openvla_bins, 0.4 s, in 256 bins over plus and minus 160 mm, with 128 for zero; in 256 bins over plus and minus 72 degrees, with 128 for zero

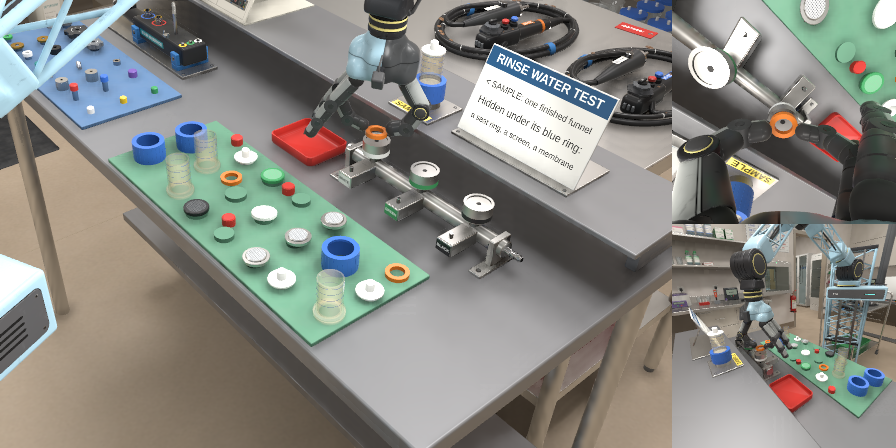R 68 -157 1315, -6 79 61, -98 -17 13, 28, tips 0 -27 158, 30 106 171, 0 24 160, -30 106 171. Camera 1626, 4 -80 -60

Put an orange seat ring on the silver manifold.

128 130 129 128 128 128 22 128 128 128 128 128 128 128 128 128 128 128 128
